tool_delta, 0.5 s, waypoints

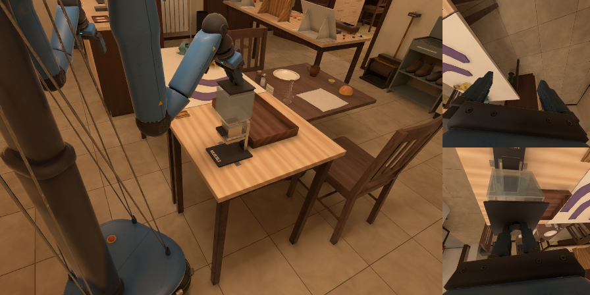R 80 404 893, 38 86 35, -68 0 73, 25. L -557 443 1212, 1 91 42, -100 0 2, 94. Base. Camera 1555, 4 63 78, 100 -6 0

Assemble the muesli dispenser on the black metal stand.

R507500515500502500477 L500500500 B500500500
